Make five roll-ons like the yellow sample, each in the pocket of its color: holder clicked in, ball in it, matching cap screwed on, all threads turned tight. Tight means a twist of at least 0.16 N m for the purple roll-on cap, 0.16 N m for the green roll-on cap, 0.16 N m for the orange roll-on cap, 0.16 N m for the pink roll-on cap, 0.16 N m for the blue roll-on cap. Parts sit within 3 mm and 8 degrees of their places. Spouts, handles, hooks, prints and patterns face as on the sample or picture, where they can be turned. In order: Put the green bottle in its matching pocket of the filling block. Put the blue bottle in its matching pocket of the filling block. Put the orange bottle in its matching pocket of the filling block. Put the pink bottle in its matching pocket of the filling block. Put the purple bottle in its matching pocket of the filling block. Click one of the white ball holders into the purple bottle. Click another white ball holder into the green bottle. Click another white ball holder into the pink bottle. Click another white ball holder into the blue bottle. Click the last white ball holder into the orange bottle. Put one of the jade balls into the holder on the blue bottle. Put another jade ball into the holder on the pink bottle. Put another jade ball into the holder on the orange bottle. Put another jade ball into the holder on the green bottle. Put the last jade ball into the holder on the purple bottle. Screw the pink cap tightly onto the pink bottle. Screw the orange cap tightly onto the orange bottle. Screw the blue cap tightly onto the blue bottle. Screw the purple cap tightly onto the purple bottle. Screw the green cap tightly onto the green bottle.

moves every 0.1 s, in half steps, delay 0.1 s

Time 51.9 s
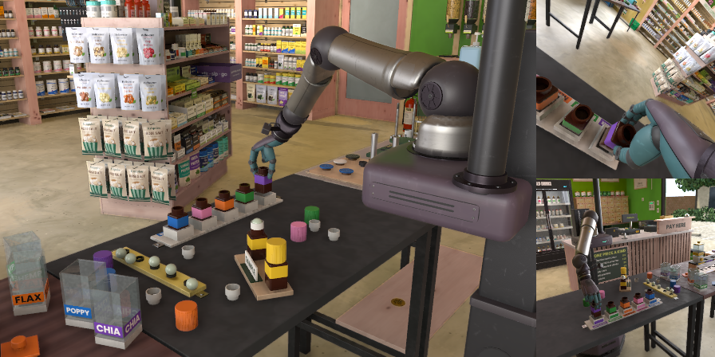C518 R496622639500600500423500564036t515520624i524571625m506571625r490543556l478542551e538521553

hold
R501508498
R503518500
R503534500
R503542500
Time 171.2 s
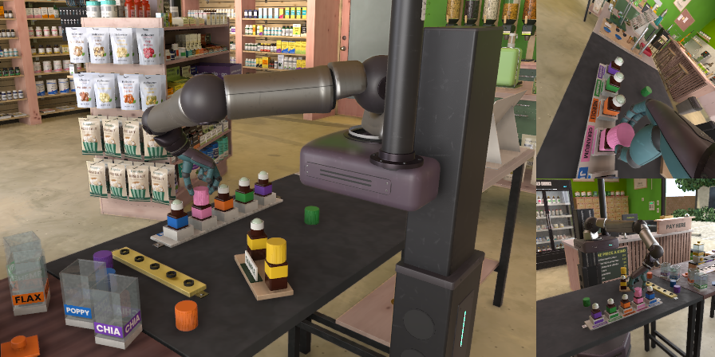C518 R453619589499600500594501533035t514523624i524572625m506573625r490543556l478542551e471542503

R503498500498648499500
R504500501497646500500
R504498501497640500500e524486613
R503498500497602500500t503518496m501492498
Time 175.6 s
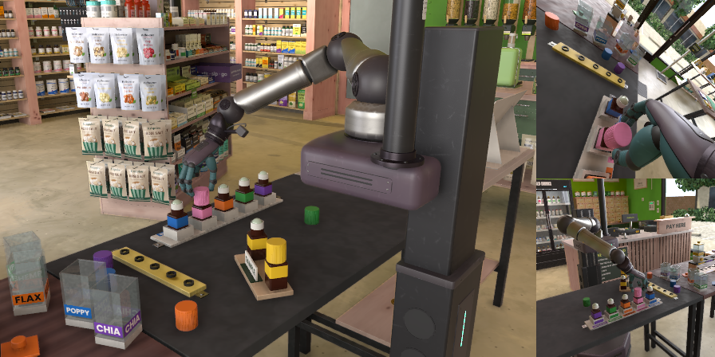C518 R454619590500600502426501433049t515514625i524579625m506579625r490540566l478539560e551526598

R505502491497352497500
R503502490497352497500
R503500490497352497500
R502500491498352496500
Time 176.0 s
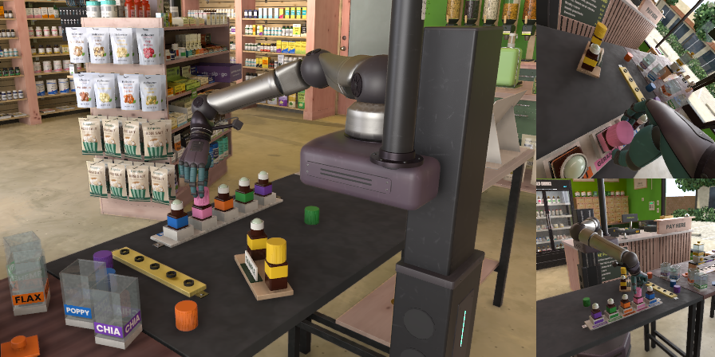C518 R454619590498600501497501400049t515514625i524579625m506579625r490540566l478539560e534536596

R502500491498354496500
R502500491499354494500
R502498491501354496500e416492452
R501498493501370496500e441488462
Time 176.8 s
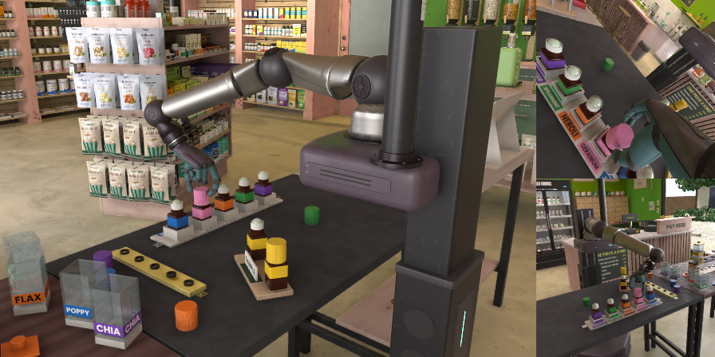C518 R454619589500600500595500469049t515514625i524579625m506579625r490540566l478539560e508535583

hold
hold
hold
R501500498t500504500i500496500m500496500
R501502498500502500500t500512500i500488500m500488500
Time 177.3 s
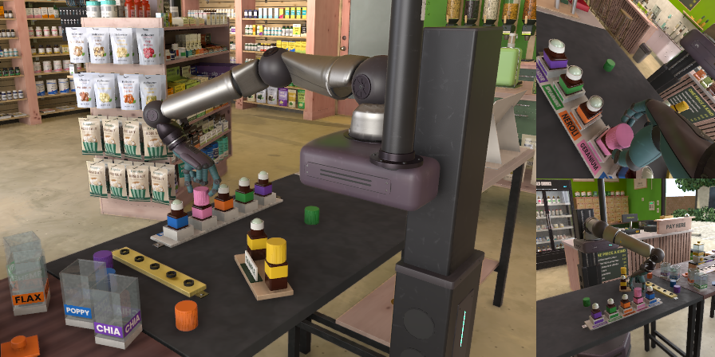C518 R454619589500600500596500471049t515514625i524579625m506579625r490540566l478539560e507535583

R501500498500510500500t500512500i500488500m500488500
R503500500500522500500t500504500i499498500m500498500
R503500500502558501500t501517496i498494498m499494497r500500498l501501498
R503500500502596501500t503531489i498488496m499488494r500500497
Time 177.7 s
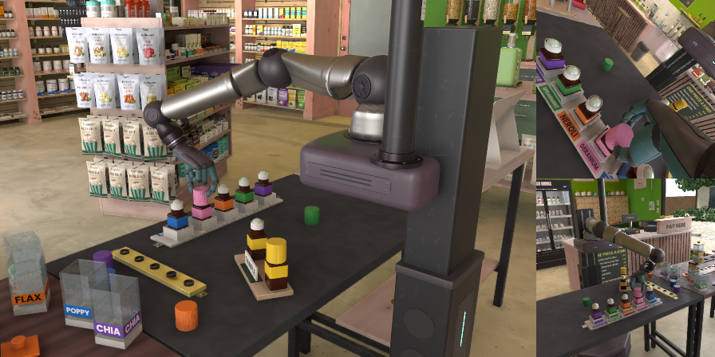C518 R454619589500600500594500466036t515520625i524571626m507571626r490540566l478539560e507535583

R503500500500624500500t504537486i498482495m499483493l501501497e557526534
R503500500499638502500t504535487r500500497l501500497
R503498500499642502500t504536486i497479494m500481493r500500497
R501498498499644502500l500500498e623506554
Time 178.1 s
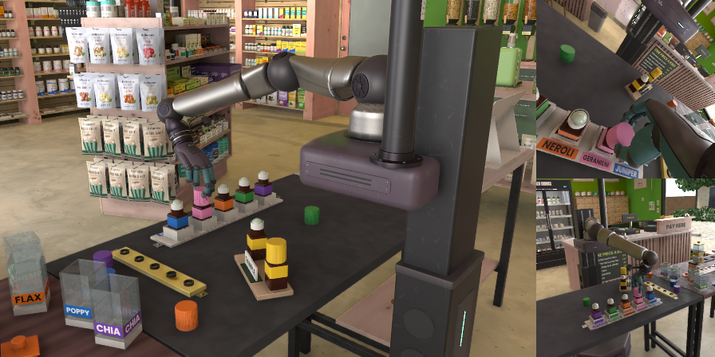C518 R454619589500600501559501420033t515524624i524572625m505572625r491540563l479540557e515538587

R501498498497644500500r500500497l500500498
R501498498499644502500
R501498498499644502500r499500497l500501498
R501498498499644502500
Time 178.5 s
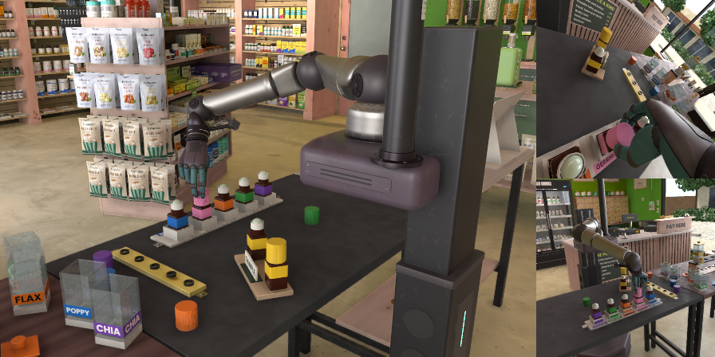C518 R454619589501600501484501401033t515523624i524572625m506571625r491540560l479540554e534537596

R501498498499644504500e603428510
R501500498499642504500t503536486r500501499l500501498
R503500497500636503500
R502502494499628502500
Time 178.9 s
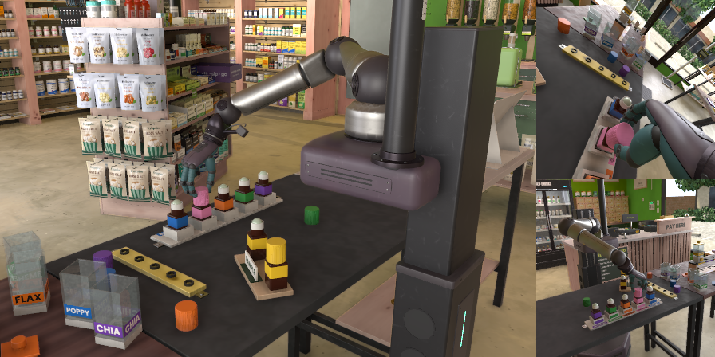C518 R454619589501600501418502443033t515523624i524571625m506571625r490540558l478541552e551526598

R502502494499620502500r500501499
R503502497500614503500
R503500500502610504500
R502500504503612503500t507538486i498482495m500482494r500502499e290406318
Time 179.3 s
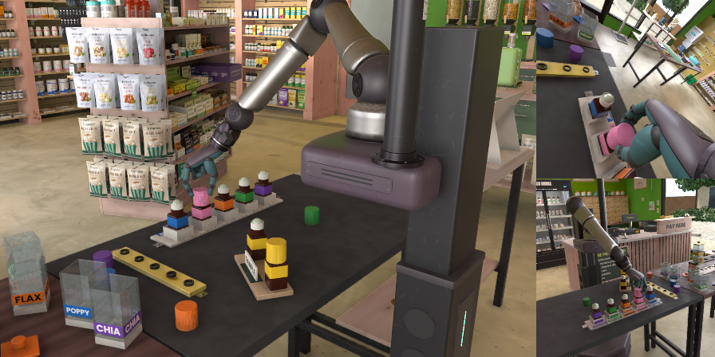C518 R454620588502600499400502500033t513522624i523570625m506571624r490541557l478541551e534498587

R503500505504614501500
R503498505504610498500
R502498504504598498500
R503500503504588498500
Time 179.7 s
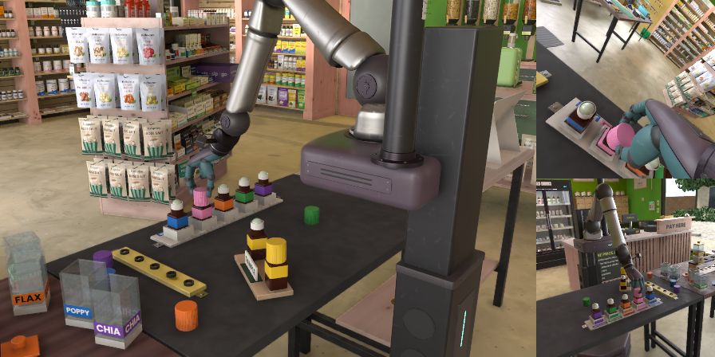C518 R454620589500600498423501564033t513522624i524570625m506571625r490543556l478541551e504485558

R503502500503582497500
R504502498503578497500t507538485
R500502497501572498500
R495502493502570501500e422676248
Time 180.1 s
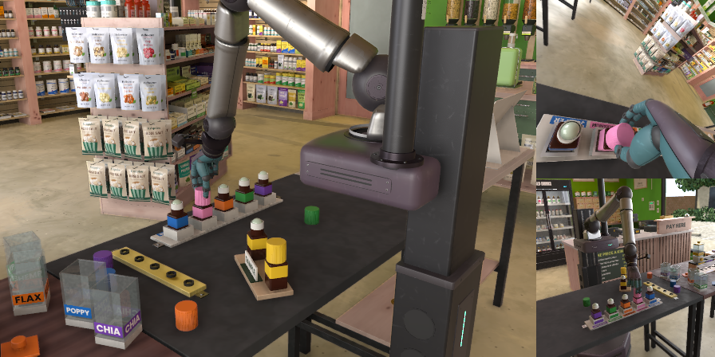C518 R455620590500600499457501590033t514522624i524570625m506571625r490543556l478541551e485490527

R492500494502568501500e452696280
R492500494503568500500
R495498496504570498500t502537486i497480494m499483494
R498500496503572497500
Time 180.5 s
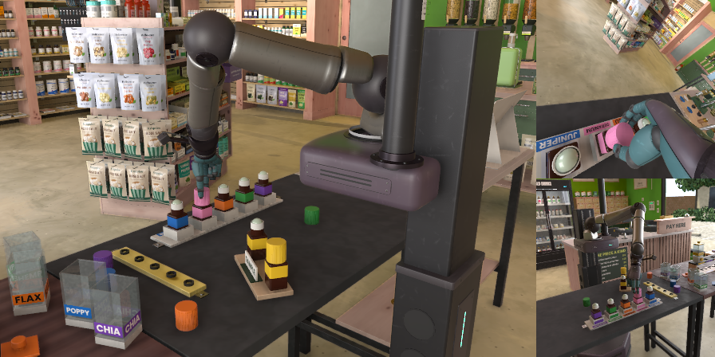C518 R455620590499600499495501600033t517523624i524571625m506570625r490543556l478541551e475517493

R501500496501572498500
R503500497501574498500
R503500497501576498500
R504500498501580498500e490554541
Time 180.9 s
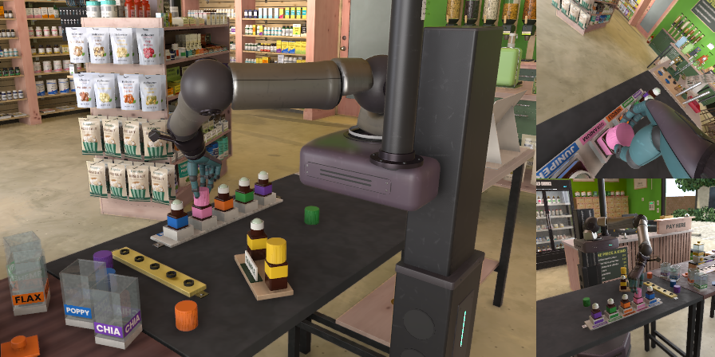C518 R454620589499600500539500592033t515523624i524571625m505571625r490543556l478541551e475535485

R504500498500582500500
R503500500500582500500
R503500500498582499500
R503500500498580499500
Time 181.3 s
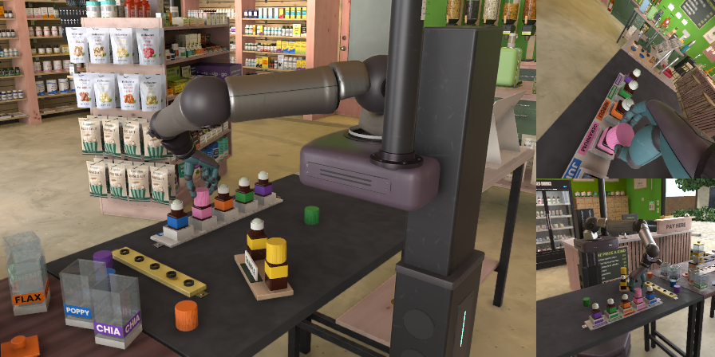C518 R454620589499600501575500567033t515523624i524571625m505571625r490543556l478541551e473542492

R503498500498580499500e490508588
R504498498499582502500
R504498498499582502500
R504498498499582502500
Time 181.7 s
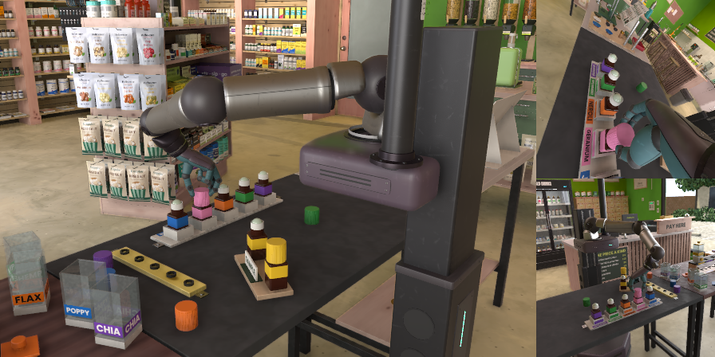C518 R454620589500600501596500528033t512523624i524571625m506572625r490543556l478541551e471543505

R504500498499582502500t509536487m500481493e503498591
R504500498499572502500
R503498500500490500500t517535487i496484495
R501498498t521536487
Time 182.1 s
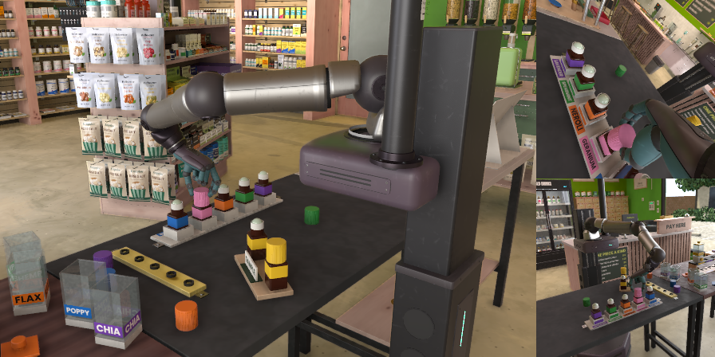C518 R454620589500600501599500484032t503524623i525568625m507572625r490543556l478541551e471543519

Rt523536487
hold
hold
R503498503499486502500t514528491i497486496m498486495
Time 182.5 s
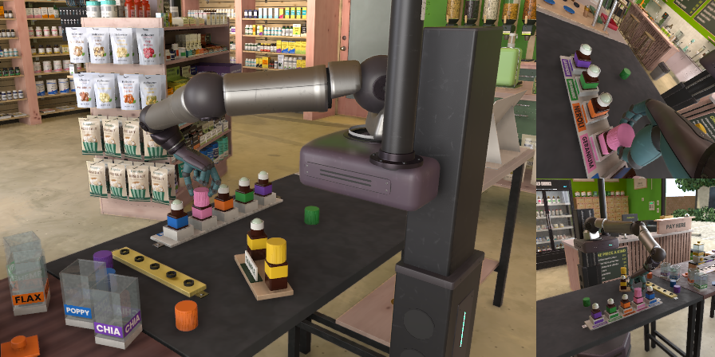C518 R454620589500600501600500499033t509523624i524570625m507572625r490543556l478541551e471542514

R504492498499474502500t504510499i499495499m499495499
R506468487499462502500t499499500i500501500m500501500
R505442468500452500500t498497500i500503500m501503500e501466413
R506438435500436500500t498496499i500505500m501506500e513464364
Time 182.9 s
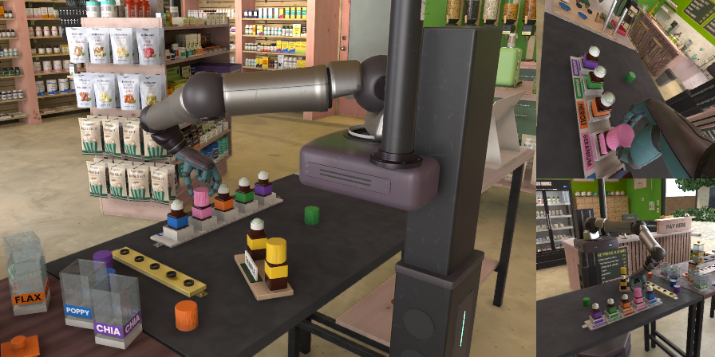C518 R454619589500600500599500511036t510521624i524571625m506572626r490543556l478541551e471541510

R509454401500422500500t502488499i500513500m500513499r500498504l500500503e529468325
R510476377500412500500t505490500i499510500m500509500r500499503l500499503
R514492366503406500500t505495501i499505500m499503500r500498507l501498506
R513502364503404500500t504500501r500499504l500499504
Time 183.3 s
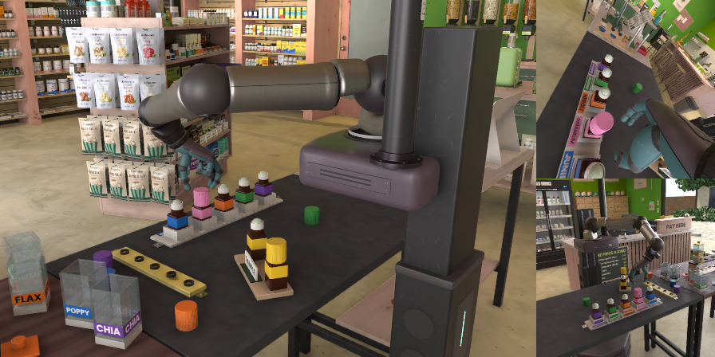C518 R455611575499600500587501549056t511511624i524582625m507583625r490542559l478541553e475535485

R515508362501404498500t502502500r500500504l500500503e601470332
R513508361501404498500r500500502l500500502e611470348
R514512359501406498500r500500502
R513512361501406498500
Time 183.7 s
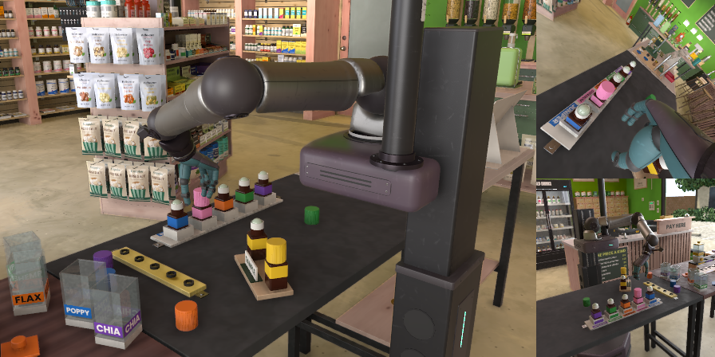C518 R456612553499600500550501587055t515512624i524582625m506582625r490541563l478540557e490530457

R513518361500404500500r500500502l500500501
R512520362500404500500r500499501
R513522361500404500500r500499501e603430447
R512524362502404501500e585420469
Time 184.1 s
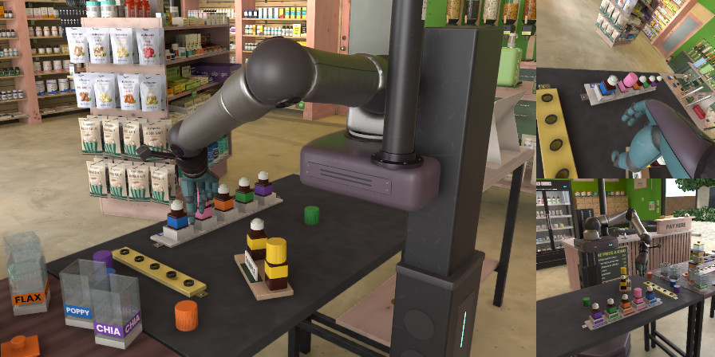C518 R458615531500600500499500600055t515512624i524582625m506582625r490541565l478540559e508521441

R512526362502404501500e558402498
R511526364500404500500l501499501
R511528364500406500500
R508528364500404500500
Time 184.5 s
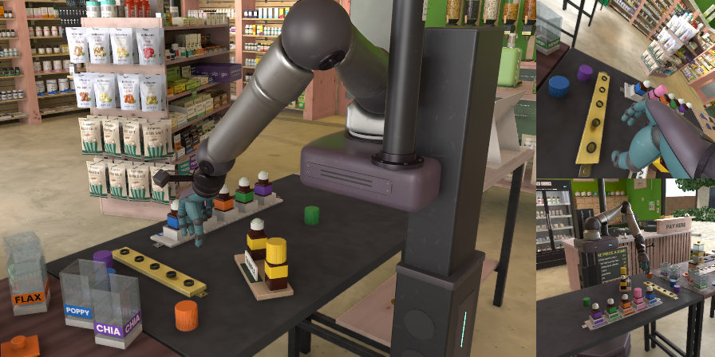C518 R460619508500600500448500585055t515512624i524582625m506582625r490540566l478539559e519506439

R506530363500404503500
R506532360497404503500
R506536363497404503500
R505538383497404500500e443504544
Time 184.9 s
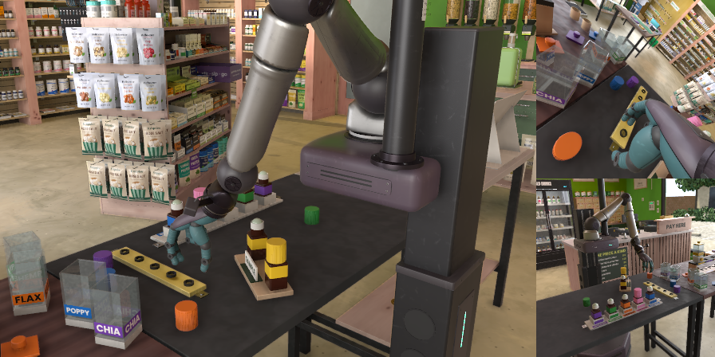C518 R461624490501600502415500553055t515512624i524582625m506582625r490540566l479539560e513493450

R507538410497408500500e438516545
R506528445497434500500
R504516473497462500500
hold
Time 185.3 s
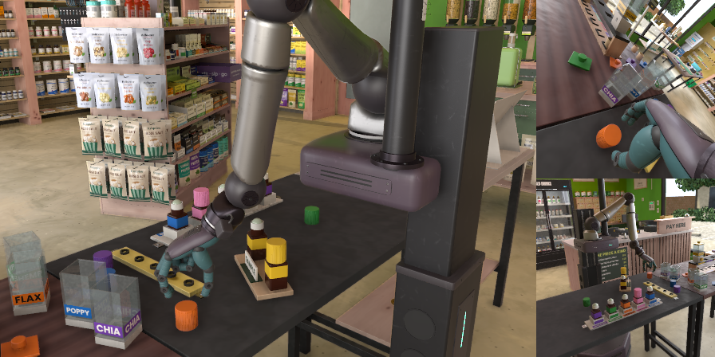C518 R462630471500600501400500500055t515512624i524582625m506582625r490540566l479539560e504494457

hold
hold
hold
hold
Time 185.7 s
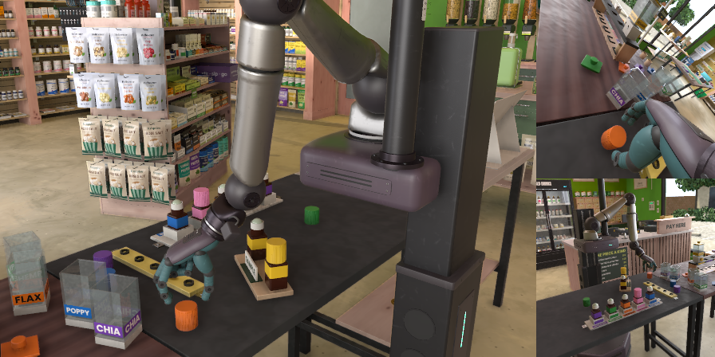C518 R462631469499600501400499493055t515512624i524582625m506582625r490540566l479539560e503494458

hold
R502500504
R501500506
hold
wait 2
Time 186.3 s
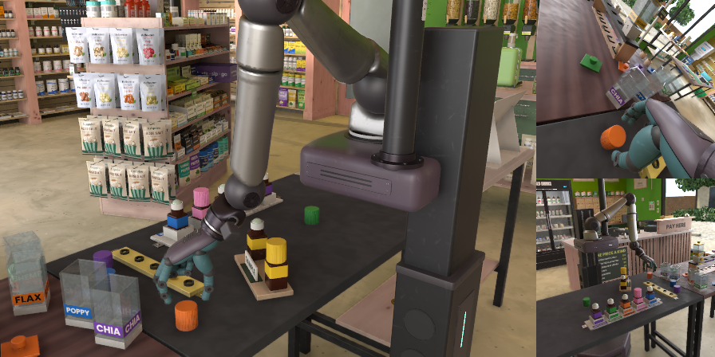C518 R462631470499600500400499493055t515512624i524582625m506582625r490540566l479539560e502494458

R502500501
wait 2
R498520499t500505500i500490500m500495500
R498536496498500499500
R498542496t500505500i500495500m500495500
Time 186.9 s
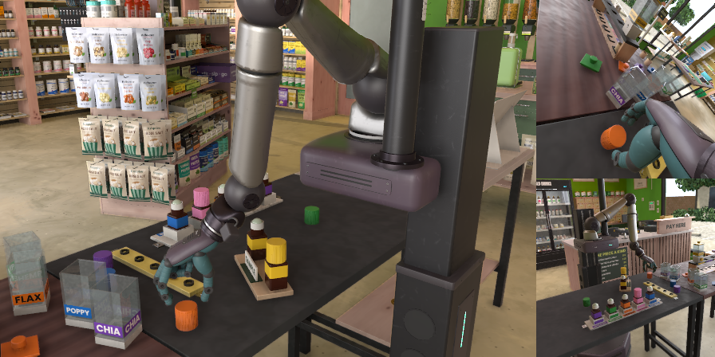C518 R462633470499600500400500493049t515514624i524577625m506579626r490540566l479539560e502495458

R498532499t500504500i500497500m500495500
R500518500t500504500m500495500
Rm500496500
Rt500504500
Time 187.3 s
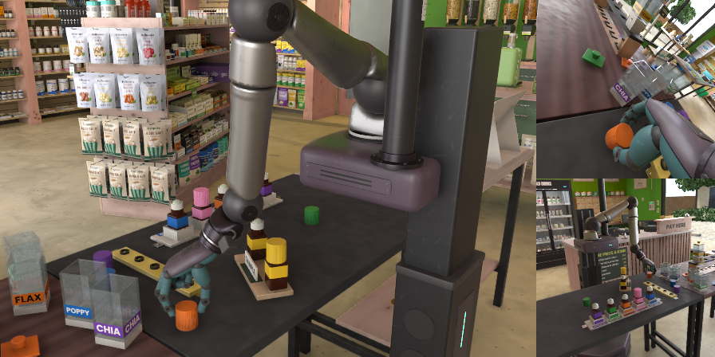C518 R462638469500600500400500493040t515518624i524573625m506574625r490540566l479539560e499501457

Ri500498500l500500499
Rt501507499i500496499m500497499r500500498l500500498
Rt501510498i499494499m500495498r500500497l501500497
hold
Rt501511498i499493499m500494498r500500497l501501497
Rr500500497
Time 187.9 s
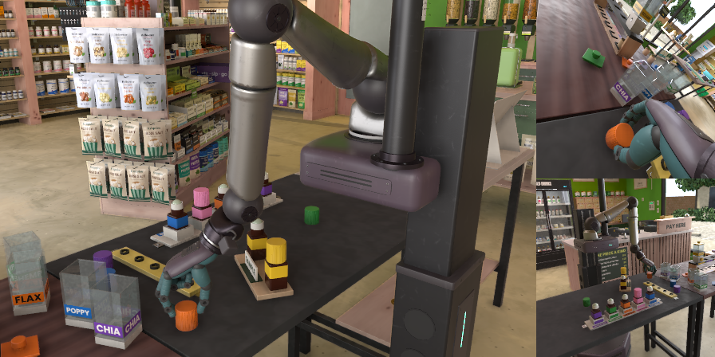C518 R462638469500600500400500493036t515521624i524572625m506571625r491540563l479539557e499501457

R501498498l500500498
Rm500495499r500500497l500500498
hold
Rr500500497l500501498
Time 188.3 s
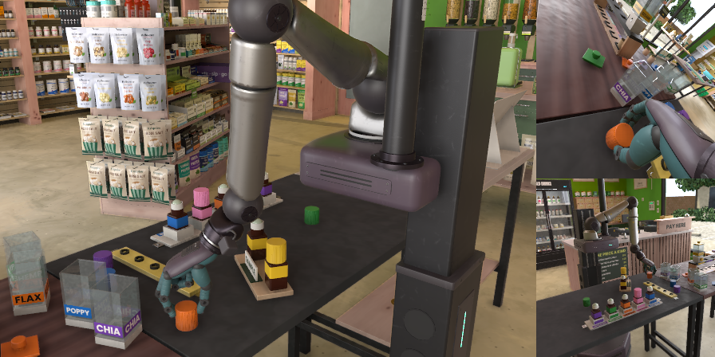C518 R462638469500600500400500493036t515521624i524571625m506571625r491540561l479539555e499501457

hold
hold
R498478524500482500500t501510499r499501499l500501499
R494460549500464500500
R489446586500448500500
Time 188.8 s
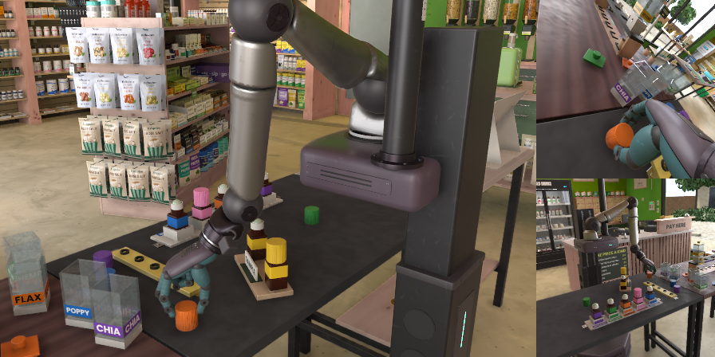C518 R462637469500600500400500491036t515520624i524571625m506571625r491540558l479540552e498500458

R487446611500438500500t501509498i500495499m500497499r500502499l500501499e440450652
R487450629499434502500t500508498i500496499e446456667
R491454637499432502500t500506499m500498500e457462669
R494456643498432499500r500501501l500500501e472470663
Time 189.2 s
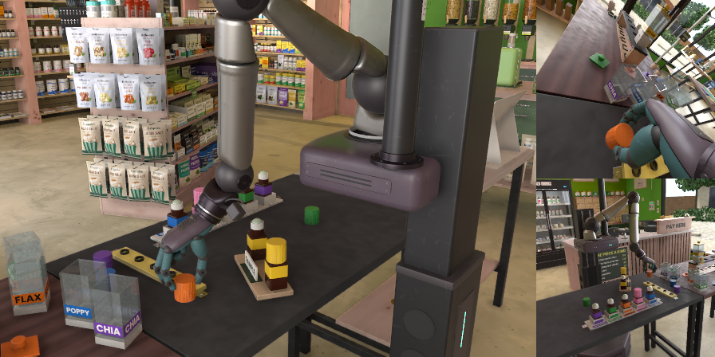C518 R459629484500600500408500460036t515520624i524571625m506571625r490542556l478542551e489492480

R495458646498430499500t501510499i499494499m500496499r500501500e483476644
R498460648501430498500t501511498l501500500
R502460649501430498500m500495498l500500499
R506462647501430498500t501510498m500496499
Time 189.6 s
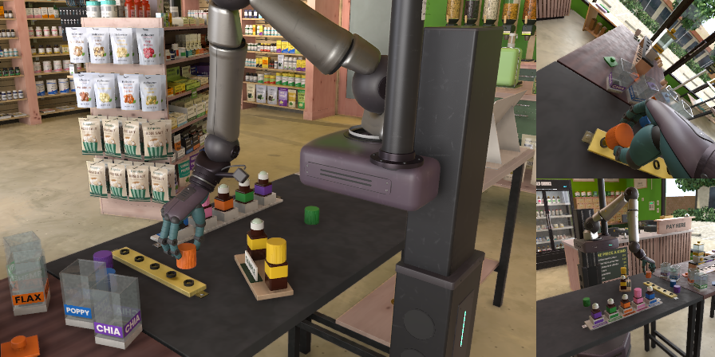C518 R456622507499600500430499429036t515520624i524571625m506571625r490543557l478542552e485488504

R509462647501430498500t501509499
R512464647501430498500
R515462646501432498500t501508499i499495499
R518462646500432497500m500497499l501500500
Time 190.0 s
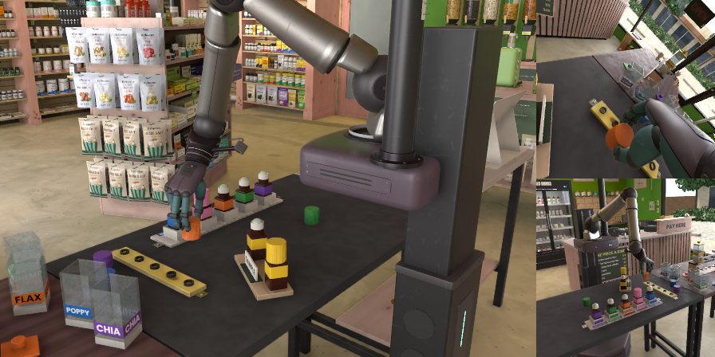C518 R456616530499600500462499408036t515520624i524571625m506571625r490543556l478542551e484490517

R519464645500432497500t501507499l501500501
R520464646501430498500i500496499r500500501
R522464644501430498500m500498500r500499501l500499501
R524464644501432498500l500499501
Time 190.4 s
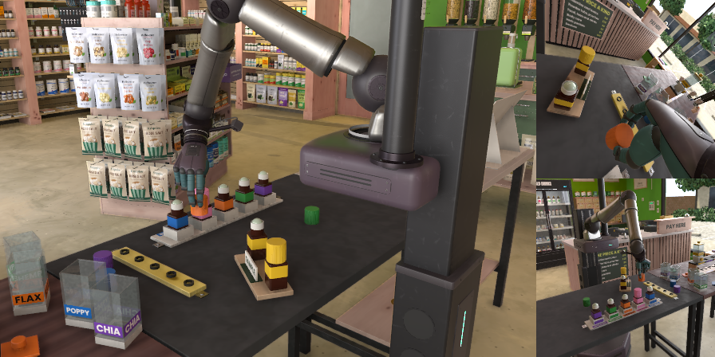C518 R458611553499600499499499400036t515520624i524571625m506571625r490543557l478542552e482495528

R526466642501432498500r500499501
R528472642501432498500m500497499
R531480642500432500500
R533496640500432500500
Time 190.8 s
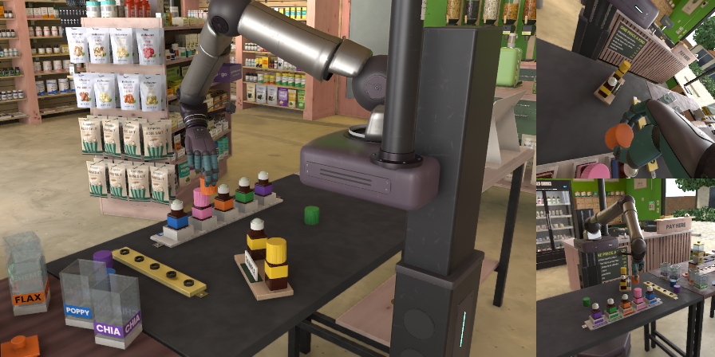C518 R462605577500600500537500407036t515520624i524571625m506571626r490542558l478541553e482502539

R534514636500432500500
R530528618500430500500
R526532591502434501500e488574521
R517524555502452501500
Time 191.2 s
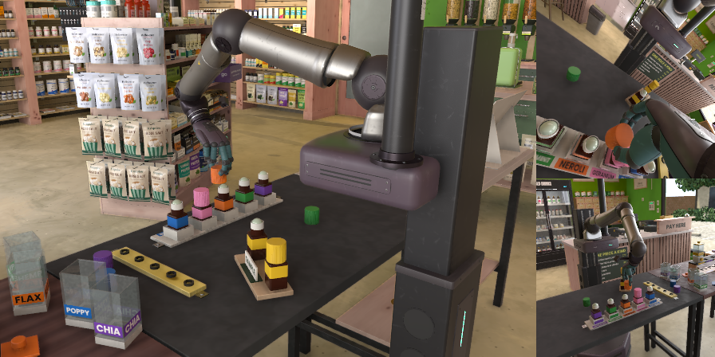C518 R466606599500600499569499428036t515520624i524571625m506571625r490542558l478541553e483513549

R510514526
hold
hold
hold
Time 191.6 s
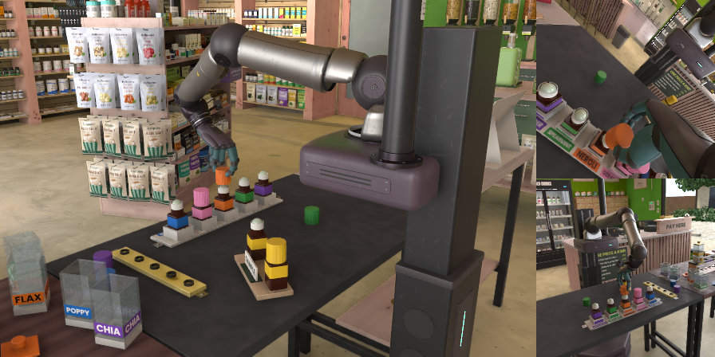C518 R468609605500600499582500443036t515520624i524571625m506571625r490542558l478541553e481519549

hold
R503498500501500498500
hold
R501506498
R503522497
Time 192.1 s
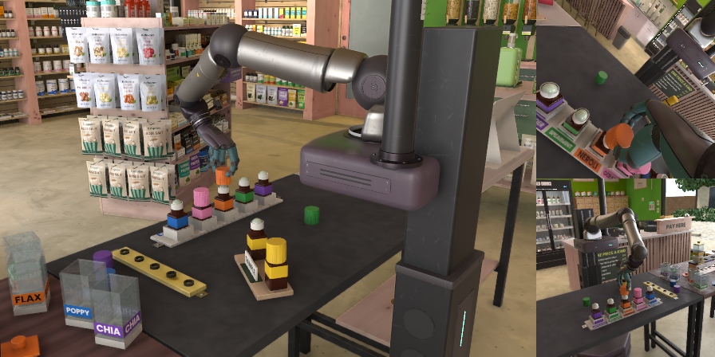C518 R468610606500600500583500444036t515520624i524571625m506571625r490542558l478541553e481520549

R501536496
R503544497
R501540498
R503532500
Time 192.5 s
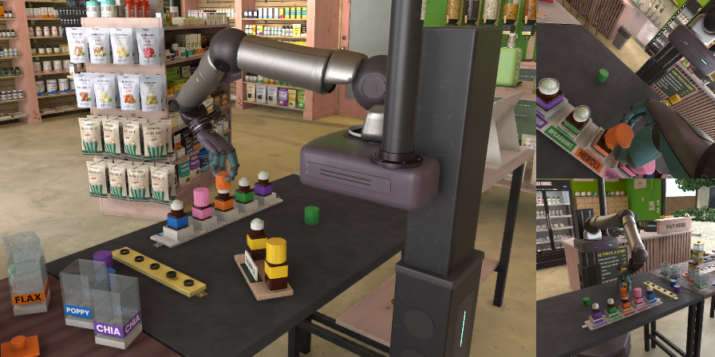C518 R468614605501600500583500444036t515520624i524571625m506571625r490542558l478541553e481523550

R503520500
R503510500
hold
Rt501508499
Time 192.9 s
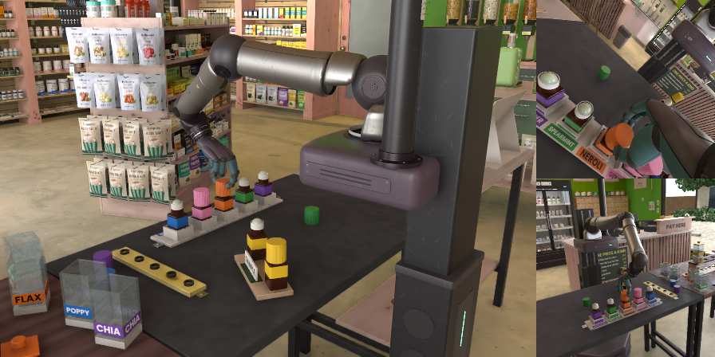C518 R468618605501600500583500444036t515520624i524571625m506571625r490542558l478541553e480525550

Rt501509498i499495499m500497499r499501499
Rl500501499
Rm500496499r500501498
R503500500499522502500t501515498i499492499m500494499r500500499
R503500500499564502500t502519496i499490498m499492497
R503500500500604500500i499489498m499491497
R503500500500628500500
